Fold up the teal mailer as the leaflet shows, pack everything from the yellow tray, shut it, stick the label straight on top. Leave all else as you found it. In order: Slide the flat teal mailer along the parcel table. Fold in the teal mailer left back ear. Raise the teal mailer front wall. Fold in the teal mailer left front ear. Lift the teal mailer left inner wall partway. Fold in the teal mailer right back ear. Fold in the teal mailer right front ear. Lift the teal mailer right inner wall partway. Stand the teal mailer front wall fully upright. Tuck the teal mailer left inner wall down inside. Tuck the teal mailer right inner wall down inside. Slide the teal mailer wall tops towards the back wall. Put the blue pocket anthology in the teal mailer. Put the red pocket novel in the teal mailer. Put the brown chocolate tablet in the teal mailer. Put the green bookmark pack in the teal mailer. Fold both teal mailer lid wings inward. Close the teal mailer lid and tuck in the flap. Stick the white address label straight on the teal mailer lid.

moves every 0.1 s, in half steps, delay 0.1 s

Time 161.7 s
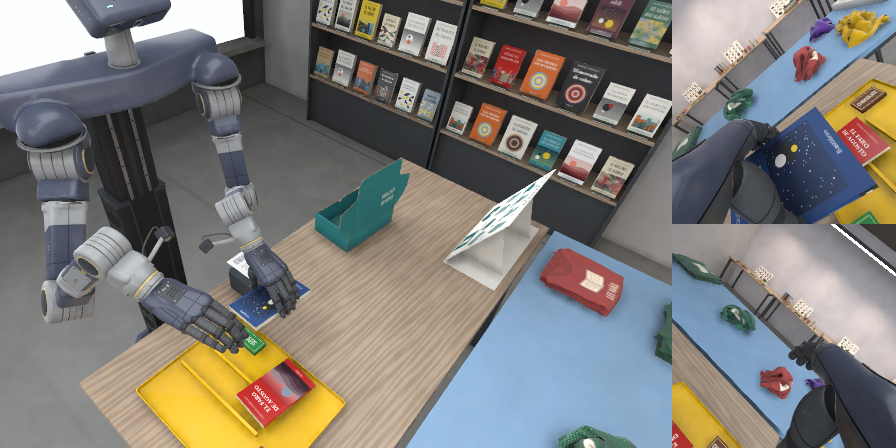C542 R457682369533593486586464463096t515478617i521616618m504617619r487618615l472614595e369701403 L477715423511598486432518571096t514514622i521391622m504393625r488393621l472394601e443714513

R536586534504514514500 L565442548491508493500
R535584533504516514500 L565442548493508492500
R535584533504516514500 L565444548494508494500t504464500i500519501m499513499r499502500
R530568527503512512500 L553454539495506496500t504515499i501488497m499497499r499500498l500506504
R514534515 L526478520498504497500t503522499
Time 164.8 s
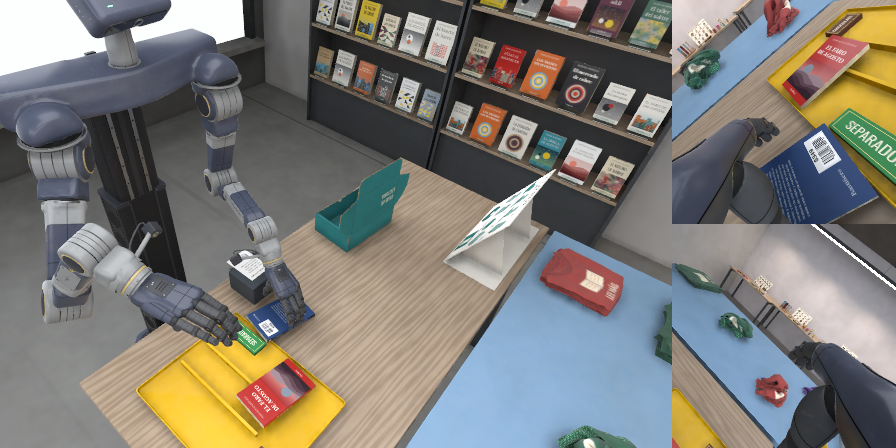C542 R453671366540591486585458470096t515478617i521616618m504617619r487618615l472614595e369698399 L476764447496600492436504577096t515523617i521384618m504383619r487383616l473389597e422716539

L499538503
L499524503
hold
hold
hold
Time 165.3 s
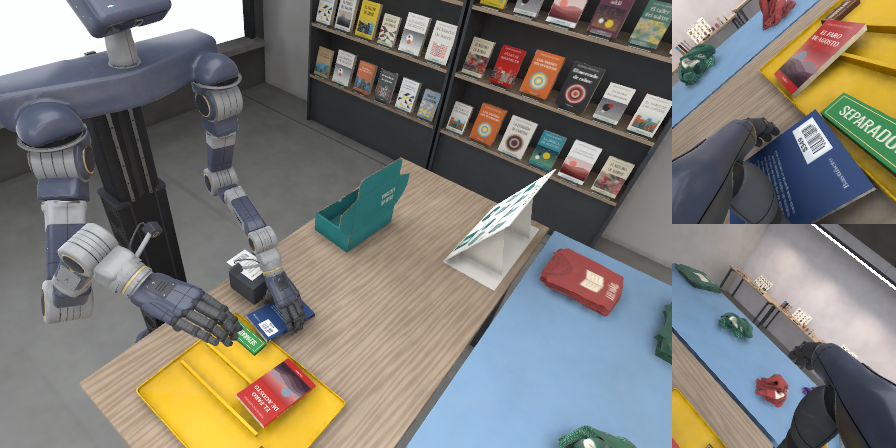C542 R453671366540591486585458470096t515478617i521616618m504617619r487618615l472614595e369698399 L476770447496600492436504576096t515523617i521384618m504383619r487383616l473388597e422716539

Lt500492505i500508505m500509505r500509505l499510507
Lt500488506i500512507m500512506r500513506
Li500512506m500512505r500512505
Lt500490503i500502501m500511502r500511502l500504502
Lt500489504i500505502m500499500r500502501l500499500
Lt500473506i500512504m500501500r500503501l500499499
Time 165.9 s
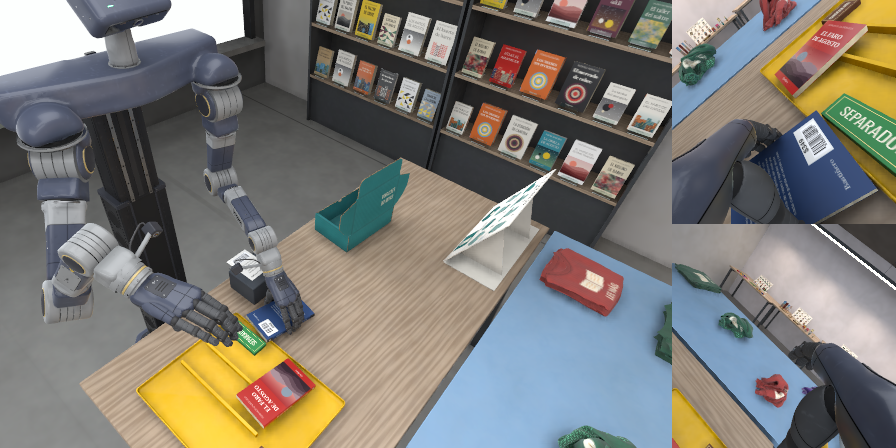C542 R453671366540591486585458470096t515478617i521616618m504617619r487618615l472614595e369698399 L476770447496600492436504577096t516517621i521391623m504394625r487395621l472399604e421716539

Lt500459505i499520505m500506500r501505501
Lt500456504i499523505m500509500r501506502
Lm500510501r501507502
Lt499460503r501504501
Lr501506501
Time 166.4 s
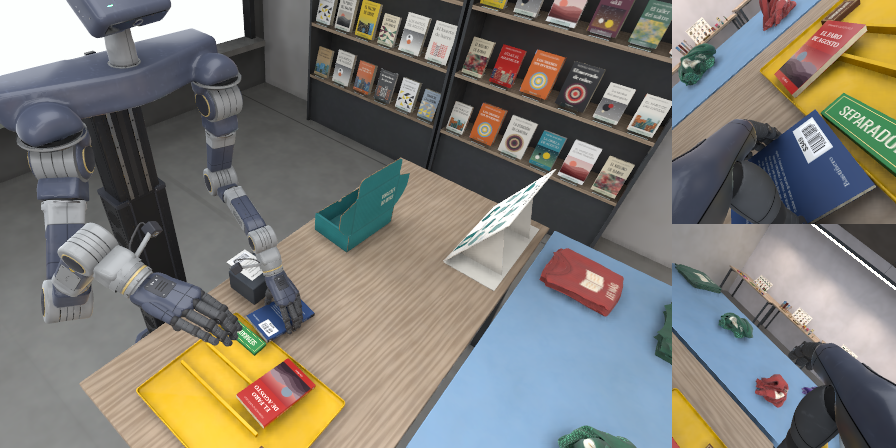C542 R453671366540591486585458470096t515478617i521616618m504617619r487618615l472614595e369698399 L476770447496600492436504576096t516513622i521390622m504392624r487392620l473401605e422716539

Li500523506
Lm501511502r500505501
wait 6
Lt498461503i499525506r501505501
hold
hold
L500498500
L500494500
L500490500
L499486503
L499484503
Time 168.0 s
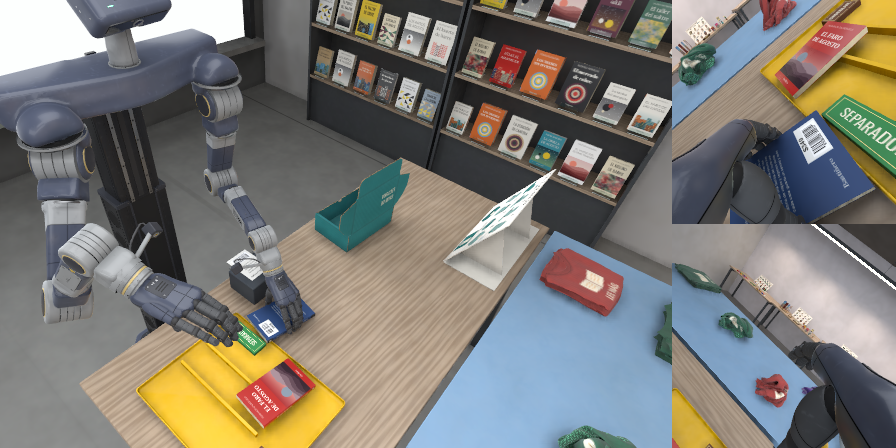C542 R453671366540591486585458470096t515478617i521616618m504617619r487618615l472614595e369698399 L476769447496600492436504576096t514512622i521390622m504391624r488391620l473401605e421716539

L499484503
L500486500
hold
Lt501462504m500512501
L499500503
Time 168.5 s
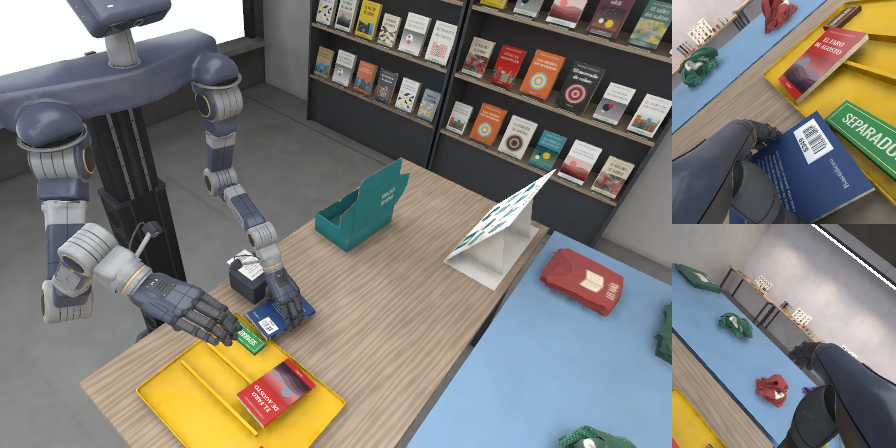C542 R453671366540591486585458470096t515478617i521616618m504617619r487618615l472614595e369698399 L476766447496600492436504577096t514513622i521390622m504391624r488391620l473401605e422716539

hold
L499484503
L499456503
L500438504
L500434507
L501440525
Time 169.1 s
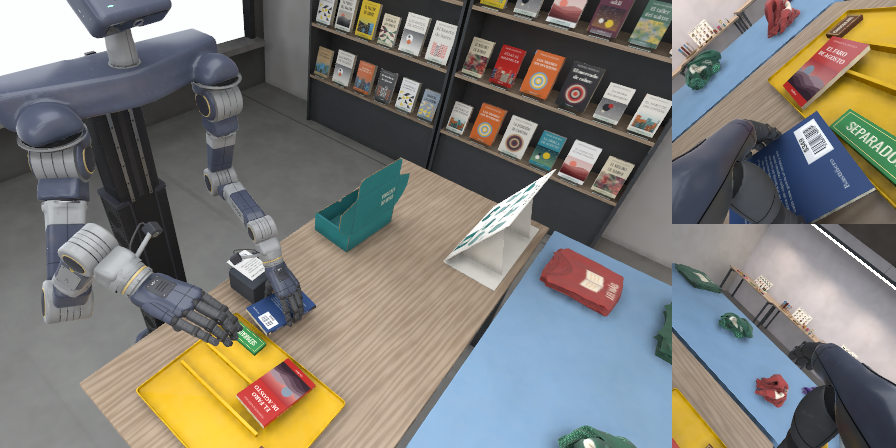C542 R453671366540591486585458470096t515478617i521616618m504617619r487618615l472614595e369698399 L476757448496600492436504576096t514513622i521390622m504392624r488391620l473400605e422716539

L504450551500498500500
L506466573500496500500
L508484588502496499500
L510494596502496499500
L510496596502496499500
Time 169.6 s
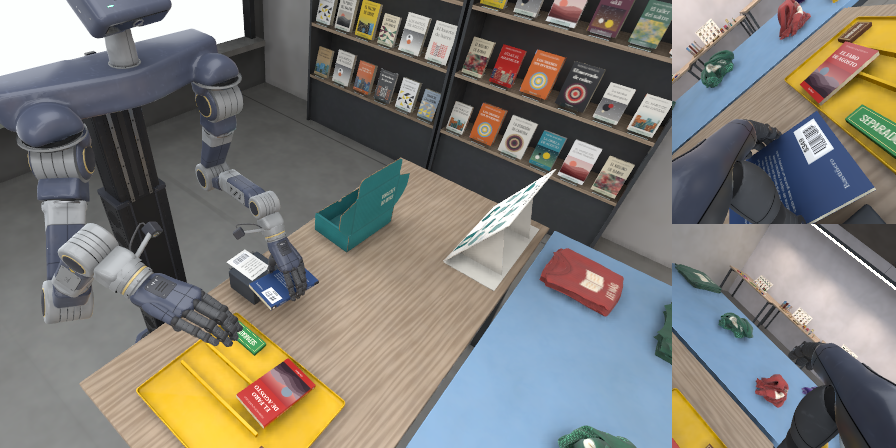C542 R453671366540591486585458470096t515478617i521616618m504617619r487618615l472614595e369698399 L478747465497600492434504575096t514513622i521390622m504392624r488391620l473400605e410712546

L510498596502496499500t502462504r499506502
L510498596502496499500
L508496597502494499500
L510496596502494499500
L513498594502496499500
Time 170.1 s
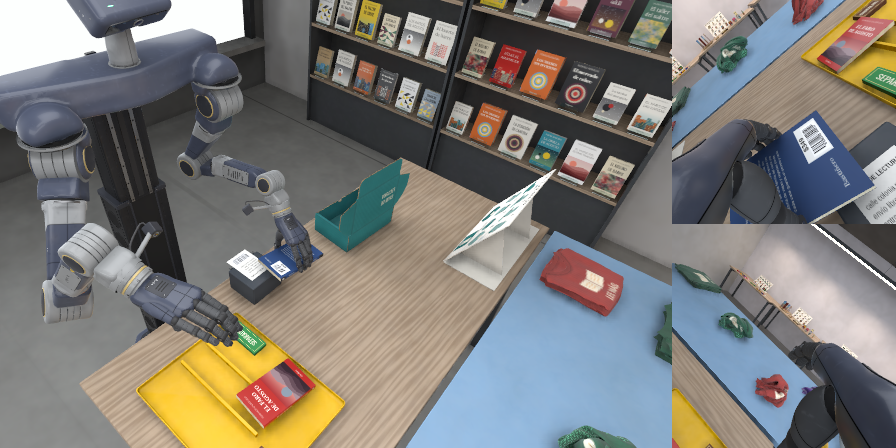C542 R453671366540591486585458470096t515478617i521616618m504617619r487618615l472614595e369698399 L481747491499600493430504572096t516513623i521390622m504392624r487392620l473400605e397706551

L518498594502496499500
L528498592t499462504r501506502
L538498589
L549498580500498500500
L558500575502498499500
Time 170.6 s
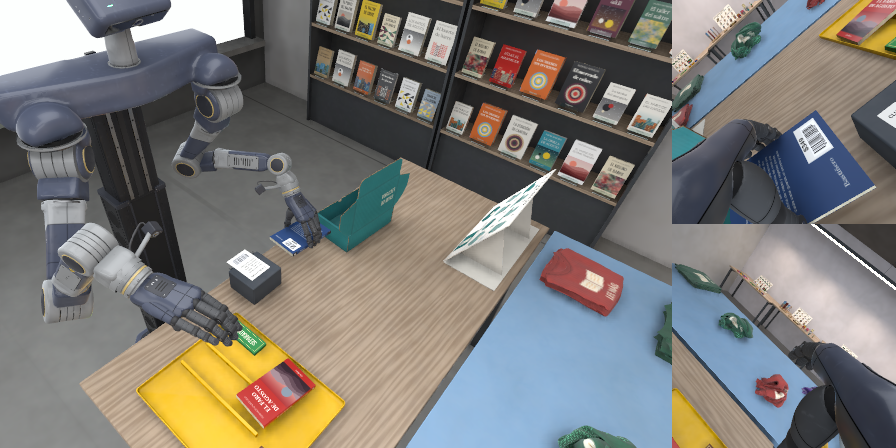C542 R453671366540591486585458470096t515478617i521616618m504617619r487618615l472614595e369698399 L489746515500600493429504570096t516513623i521390622m504392624r487392621l473400604e399708547

L565500571
R498500501 L568500569t498463504r500507502
L568500569
L565500568
L564500567
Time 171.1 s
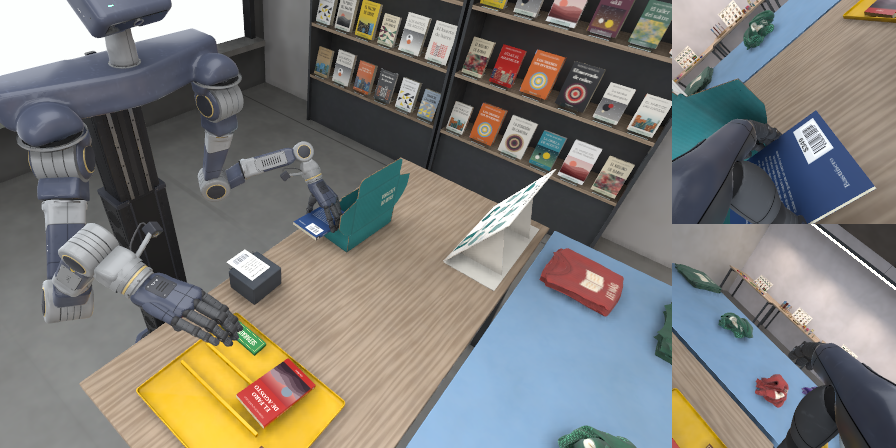C542 R453671366540591486585458470096t515478617i521616618m504617619r487618615l472614595e369698399 L508747534500600493428505570096t515513622i521390623m504392624r487392621l472399604e429717525

L567498567
L567498567
L564498562
L561498557
L559498549
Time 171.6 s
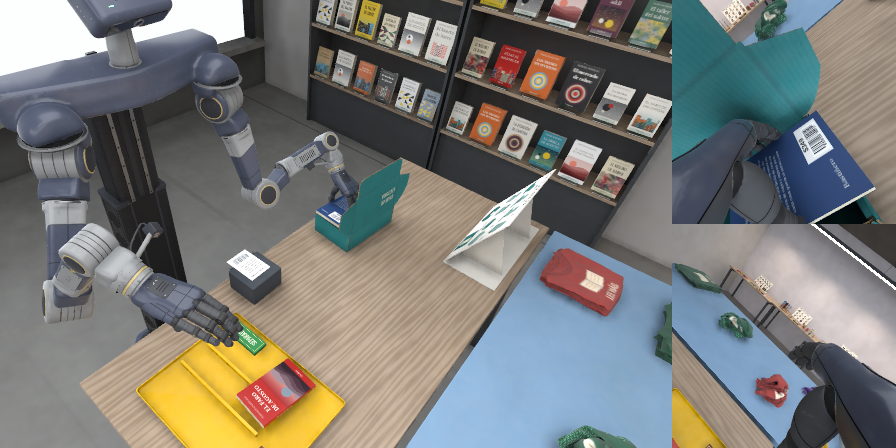C542 R453671366540591486585458470096t515478617i521616618m504617619r487618615l472614595e369698400 L526747551500600493429505570096t514513622i521390623m504392624r487392621l472399604e463708521

L545498534
L521498516
hold
hold
hold
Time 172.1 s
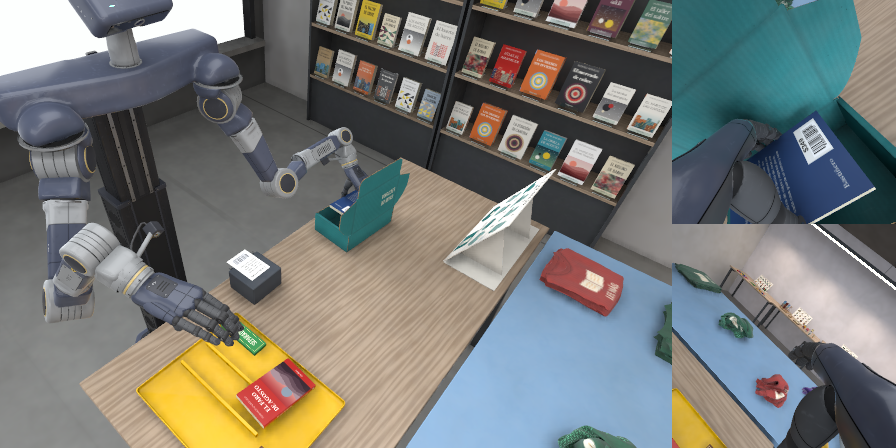C542 R454671366540591486586458470096t515478617i521616618m504617619r487618615l472614595e369698400 L534747557500600494428504570096t514513622i521390623m504392624r487392621l472399604e469705524

hold
hold
L496498498
hold
hold
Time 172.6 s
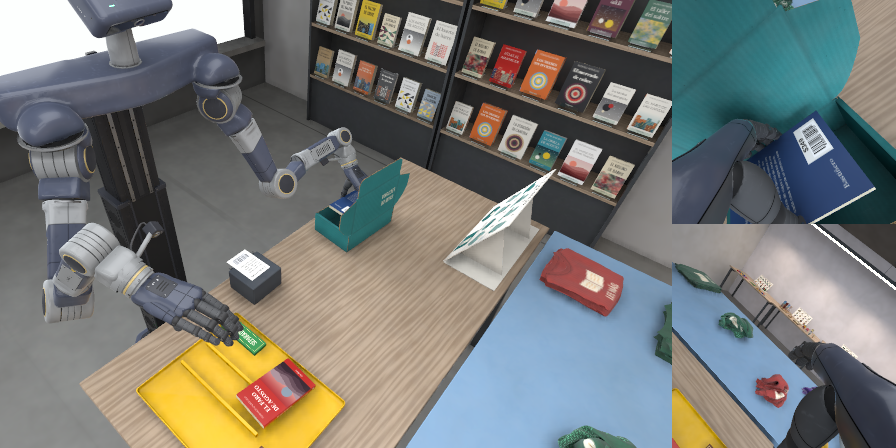C542 R453671366540591486586458470096t515478617i521616618m504617619r487618615l472614595e369698400 L534747556500600494428504570096t514513622i521390623m504392624r487392621l472399604e468705524

L497498499
hold
L497502499
L498520497
L496540493
L495554496501500502500
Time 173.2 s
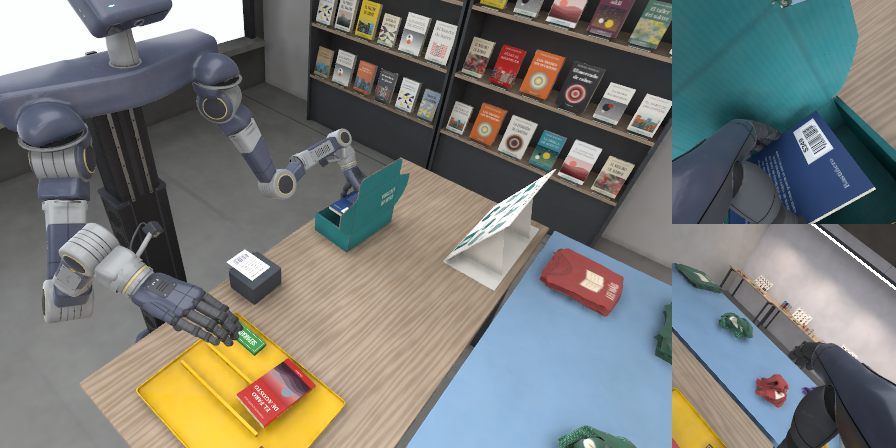C542 R453671366540591486586458470096t515478617i521616618m504617619r487618615l472614595e369698400 L534751556500600494428504570096t514513622i521390623m504392624r487392621l472399604e467706524

L497560499
L498560501
L498554501502500499500
L497542499
L497528499
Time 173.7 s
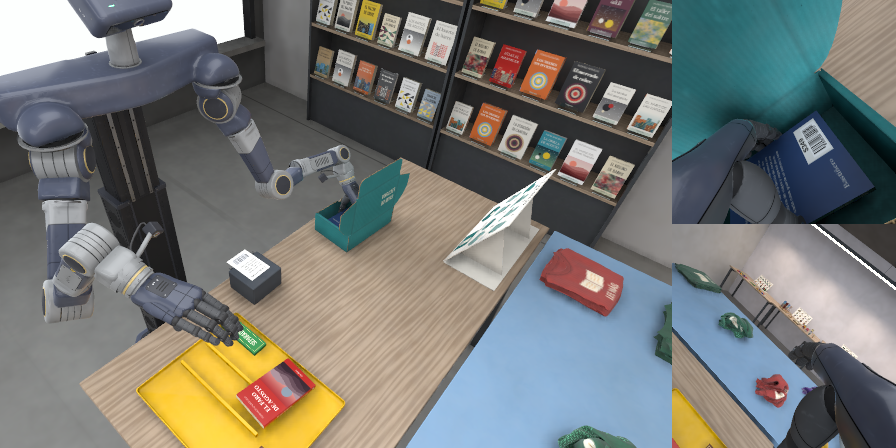C542 R453671366540591486586458470096t515478617i521616618m504617619r487618615l472614595e369698400 L533767555499600494428503570096t514513622i521390623m504392624r487392621l472399604e465707526

L498512501
hold
hold
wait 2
Lt500473504i500518505m500508501r501506502
L497500499t500491502i500506502m500503500r500502501l500499500
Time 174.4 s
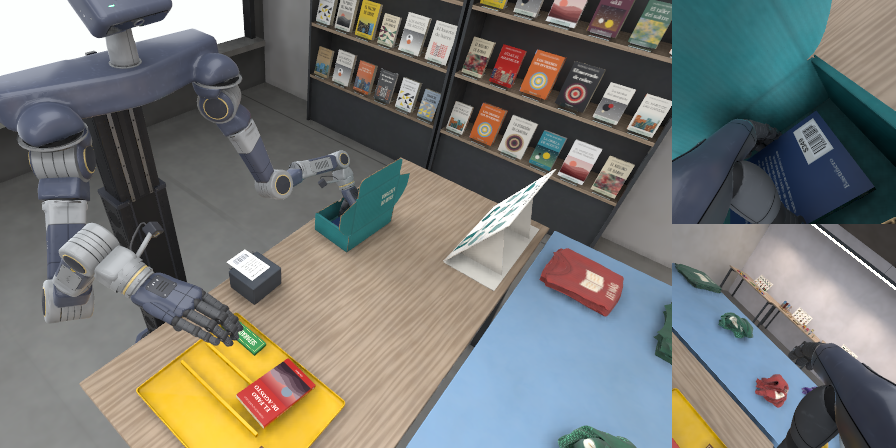C542 R453671366540591486586458470096t515478617i521616618m504617619r487618615l472614595e369698400 L533769555499600495428503570096t514513622i521390623m504392624r487392621l472399604e465707526

Lt500501500i500499500m500499500r500499500
L498498501t500502500i500498499m500498499r500498498l500498499
Lt500502499i500497498m500496498r500496497l500497499
Lt500503499i500495497m500495497r500495497l500497498
Lt500506496i500496497m500494496r500495497l500495497
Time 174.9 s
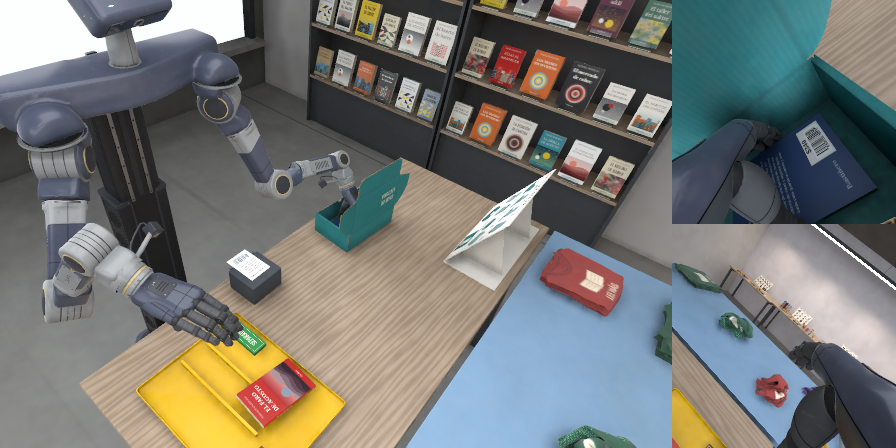C542 R453671366540591486585458470096t515478617i521616618m504617619r487618615l472614595e369698400 L533769555499600495428503570096t515516621i521388621m504389622r487389619l472397603e465707526

Lt500504498i500500499m500498499r500499499l500494496
Lt500501499i500502501
Ll499496497
Lt500499500r500500501
hold
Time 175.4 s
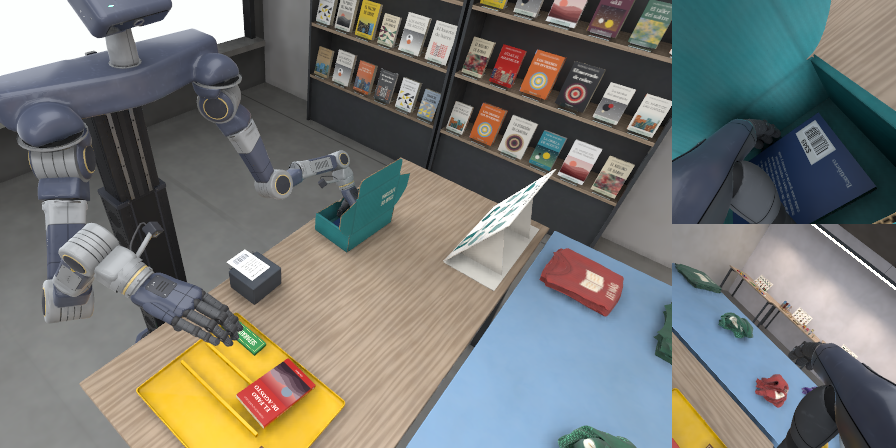C542 R453671366540591486585458470096t515478617i521616618m504617619r487618615l472614595e369698400 L533770555499600495428503570096t515519619i521387620m504386621r487386618l473393600e465707526

Lm501500500l499496497
hold
L497500499
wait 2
Lm499500500
hold
L498496501
L498476501
L498452501m500501501
L498428501
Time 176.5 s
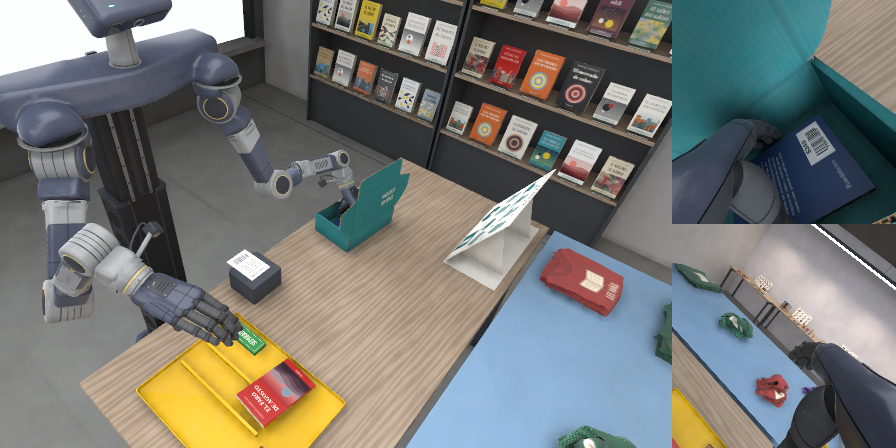C542 R453671366540591486586458470096t515478617i521616618m504617619r487618615l472614595e369698400 L533766555499600495428503570096t515519619i521387621m504386621r487386618l472391599e465708525

L497412499e512492488
L486410492e506496483
L469422483
L445450470498500501500
L424476454497500499500
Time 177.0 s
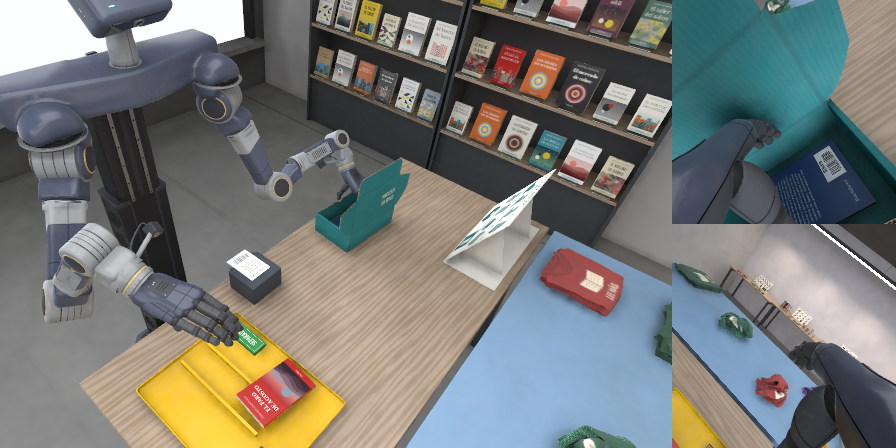C542 R453671366540591486586458470096t515478617i521616618m504617619r487618615l472614595e369698399 L529745553500600495428503570096t515519619i521387621m504387622r487386618l472391599e461709521

L418490444
L420494438
L424498438
L430500439
L432500435
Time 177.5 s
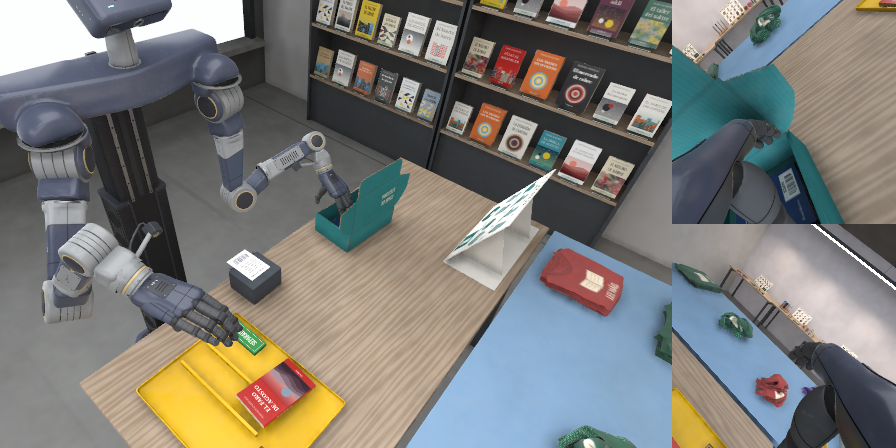C542 R453671366540591486586458470096t515478617i521616618m504617619r487618615l472614595e369698399 L508743537500600495428503570096t515519619i521387621m504387622r487386618l472391599e426717527

L430498432e364472608
L433500428e392460584
L436502422
L446502416
L456502412497500502500
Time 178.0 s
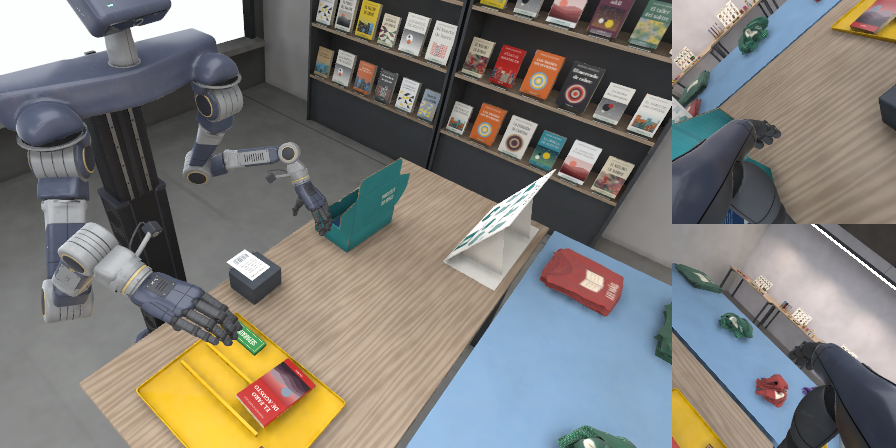C542 R453671366540591486585458470096t515478617i521616618m504617619r487618615l472614595e369698400 L490742517500600495428503570096t515519619i521387621m504387622r487386618l472391599e399707549

L468502410
L476502407
L487502406
L493504405498500501500
L497504404
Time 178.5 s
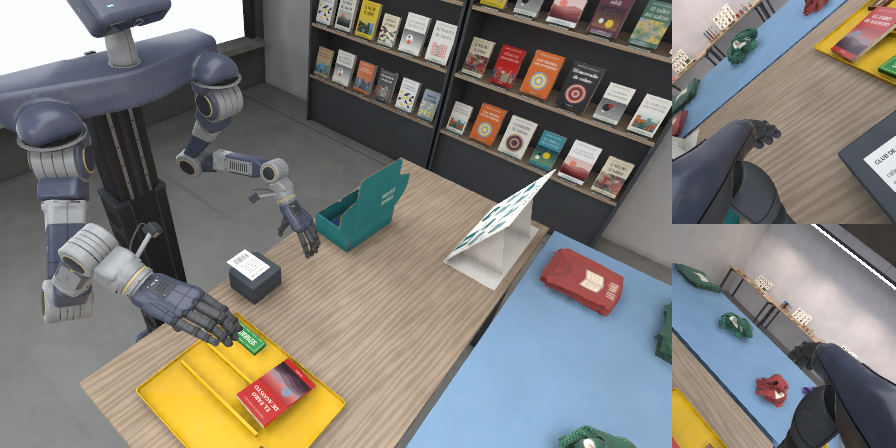C542 R453671366540591486585458470096t515478617i521616618m504617619r487618615l472614595e369698400 L484743491499600494428503569096t515519619i521387621m504387622r487386618l472391599e402709551

L497504404498502501500
L497504404
L497504404499500503500
L497502404498500504500
L497502404
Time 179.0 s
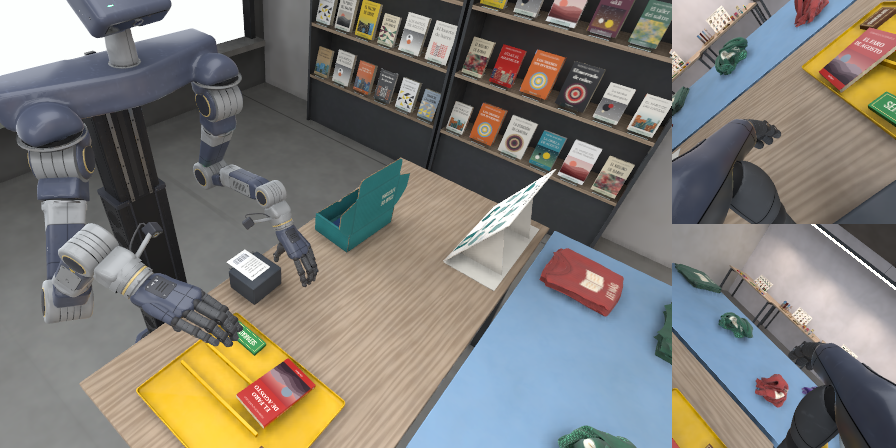C542 R453671366540591486585458470096t515478617i521616618m504617619r487618615l472614595e369698400 L483745464496600493428502570096t515519619i521387621m504387622r487386618l472391599e418715541

L496504405
L496504405498500501500
L497502404
L497502404498500501500
L497504404
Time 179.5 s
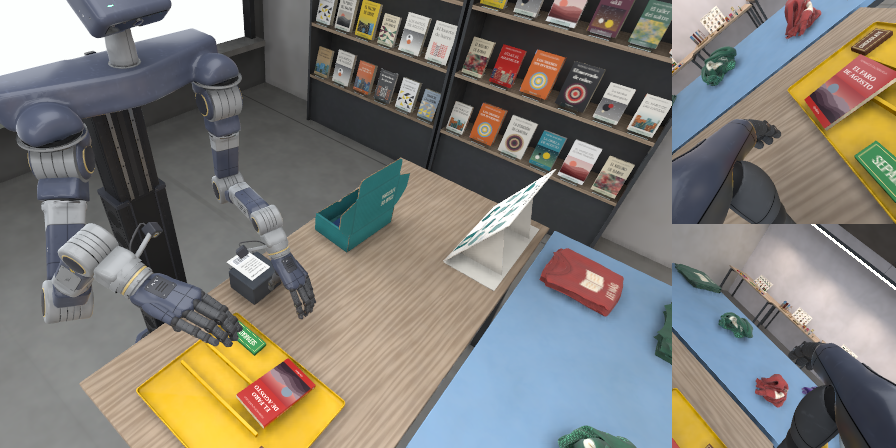C542 R453671366540591486585458470096t515478617i521616618m504617619r487618615l472614595e369698400 L482746437495600493429502570096t515519619i521387621m504387622r487386618l472391599e434716526

L497504404498500501500
L497502404497500502500
L498502406
L498502406498500501500
L497502404497500502500
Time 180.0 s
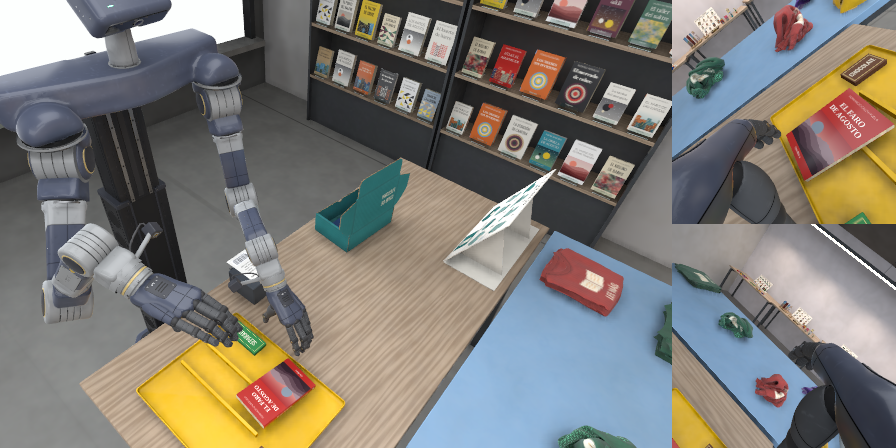C542 R453671366540591486585458470096t515478617i521616618m504617619r487618615l472614595e369698400 L482747410493599492429501570096t515519619i521387621m504387622r487386618l472391599e445711505

L497502404
L497502411498502501500
L498500445
L499500482
hold
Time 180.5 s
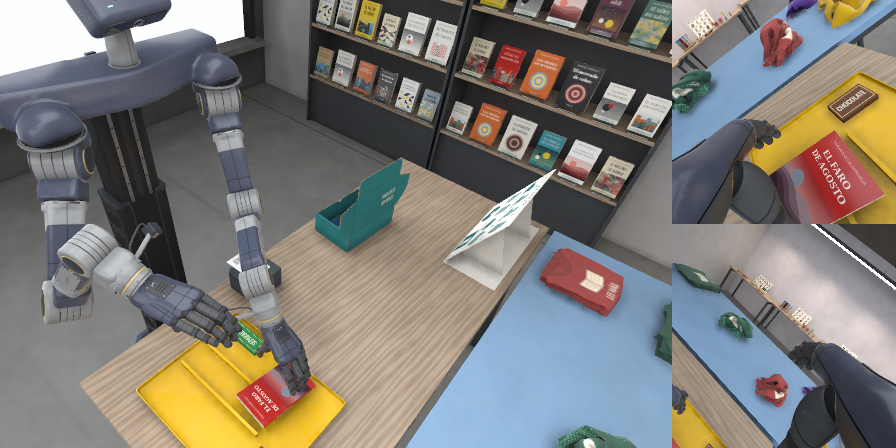C542 R453672365540591486585458470096t515478617i521616618m504617619r487618615l472614595e369698400 L481748389492599492429500571096t515519619i521387621m504387622r487386618l472391599e449702490

hold
hold
hold
L502500503
L503498505
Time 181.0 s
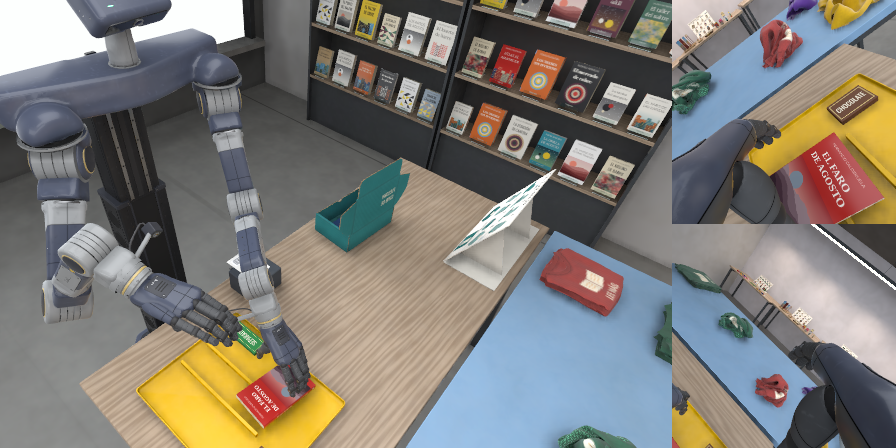C542 R453671366540591486585458470096t515478617i521616618m504617619r487618615l472614595e369698400 L481748389492599491429501571096t515519619i521387621m504387622r487386618l472391599e449702490

hold
hold
hold
hold
L493536495496498498500t500504498i500496497m500496497r500496497l500496497
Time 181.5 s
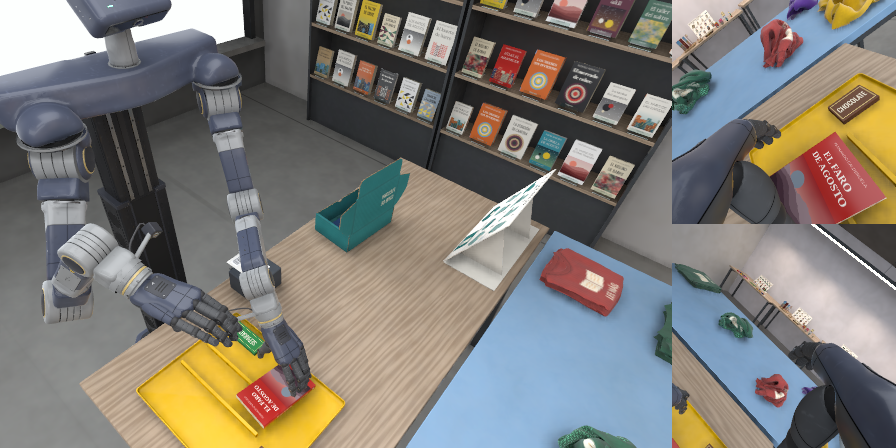C542 R453671366540591486585458470096t515478617i521616618m504617619r487618615l472614595e369698400 L481748389492599491429501571096t515519619i521387621m504387622r487386618l472391599e449702490

L489572490495498496500
L490576494i500497498l500496497
L494560497496500498500
L497550499
L499542503
